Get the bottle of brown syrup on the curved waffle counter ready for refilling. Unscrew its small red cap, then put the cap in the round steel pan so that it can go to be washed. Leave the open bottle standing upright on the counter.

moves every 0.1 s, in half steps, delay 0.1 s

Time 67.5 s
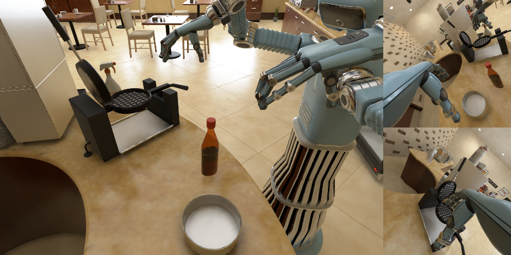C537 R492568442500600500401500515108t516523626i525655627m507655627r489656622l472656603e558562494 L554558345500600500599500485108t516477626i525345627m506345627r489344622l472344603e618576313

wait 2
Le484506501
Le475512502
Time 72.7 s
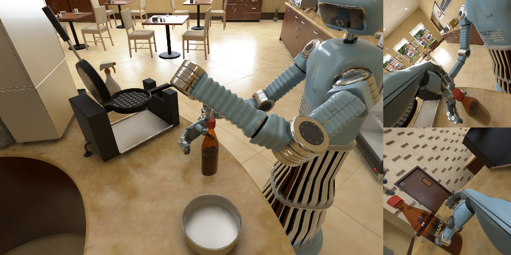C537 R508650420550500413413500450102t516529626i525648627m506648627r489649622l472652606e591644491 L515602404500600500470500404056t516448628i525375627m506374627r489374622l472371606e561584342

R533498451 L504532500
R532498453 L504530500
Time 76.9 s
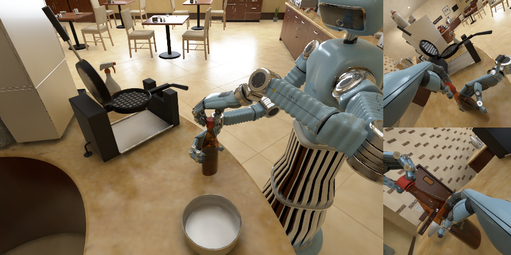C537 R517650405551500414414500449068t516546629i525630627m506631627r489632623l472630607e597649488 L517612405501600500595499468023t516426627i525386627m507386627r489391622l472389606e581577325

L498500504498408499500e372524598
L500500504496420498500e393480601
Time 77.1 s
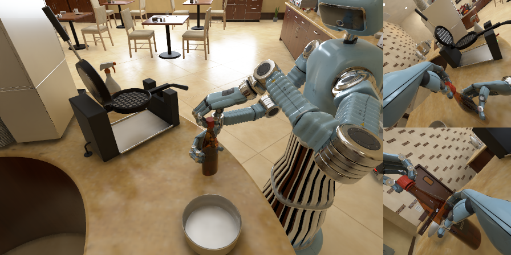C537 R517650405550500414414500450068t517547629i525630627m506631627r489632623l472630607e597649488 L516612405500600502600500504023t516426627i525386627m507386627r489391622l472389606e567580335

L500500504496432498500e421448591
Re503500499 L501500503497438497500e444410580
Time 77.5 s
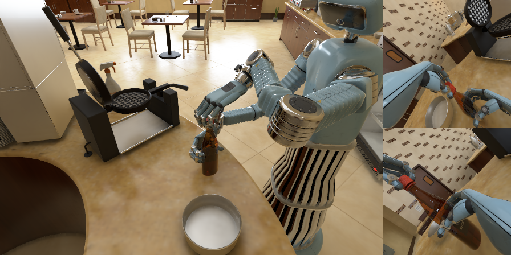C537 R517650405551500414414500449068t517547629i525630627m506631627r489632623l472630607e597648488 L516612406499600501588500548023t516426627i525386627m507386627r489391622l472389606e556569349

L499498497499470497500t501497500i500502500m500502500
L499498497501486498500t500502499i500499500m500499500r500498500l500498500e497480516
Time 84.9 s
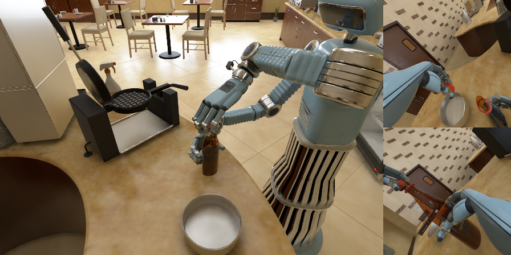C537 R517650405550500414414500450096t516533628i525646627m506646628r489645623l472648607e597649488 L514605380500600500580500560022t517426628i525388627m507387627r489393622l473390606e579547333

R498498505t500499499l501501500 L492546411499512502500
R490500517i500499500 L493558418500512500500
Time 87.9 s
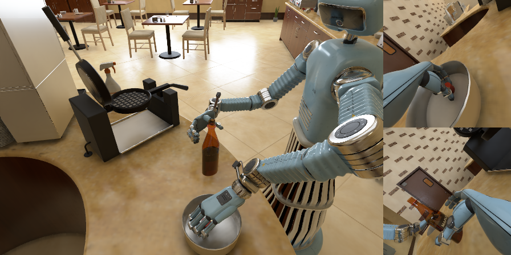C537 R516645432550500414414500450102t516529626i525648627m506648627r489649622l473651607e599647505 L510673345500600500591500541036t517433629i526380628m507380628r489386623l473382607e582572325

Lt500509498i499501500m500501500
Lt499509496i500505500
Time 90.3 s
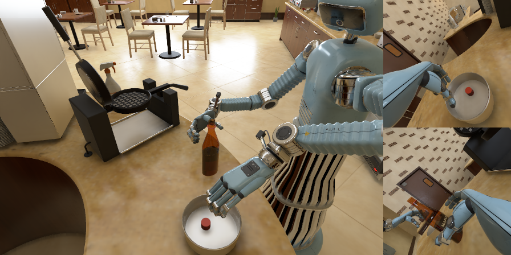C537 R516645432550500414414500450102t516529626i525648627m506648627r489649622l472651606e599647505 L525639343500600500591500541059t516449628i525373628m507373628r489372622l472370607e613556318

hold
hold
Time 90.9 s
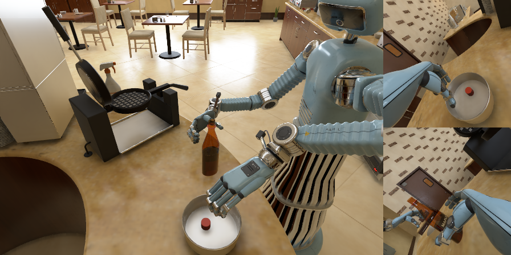C537 R516645432550500414414500450102t516529626i525648627m506648627r489649622l472651606e599647505 L525639343500600500591500541059t516449628i525373628m507373628r489372622l472370607e613556318

done
